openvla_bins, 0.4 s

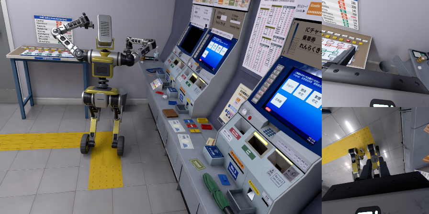R -349 -503 2353, -9 96 25, 99 7 10, 22. L -764 -831 2272, -25 -4 97, 97 -1 25, 110. Base. Camera 778, 11 -89 -44

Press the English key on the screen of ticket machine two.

128 128 128 128 128 128 41 128 128 128 128 128 128 255 34 117 176
